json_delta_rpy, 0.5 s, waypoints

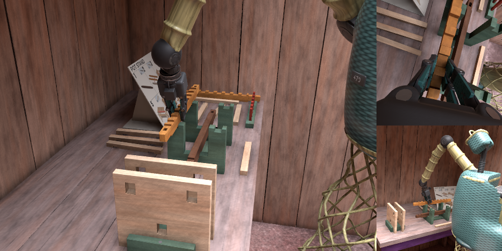R 645 -260 186, -18 -36 -92, -93 35 4, 22. Base. Camera 767 848 621, -13 -91 -40, -99 14 0

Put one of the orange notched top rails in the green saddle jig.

{"arm": {"position": {"x": -1.4, "y": 0.4, "z": -4.2}, "rotation": {"roll": -1.1, "pitch": -1.7, "yaw": 0.0}, "grip": 0.00}, "base": {"forward": 0.1, "left": 0.0, "turn_left": 0.0}}
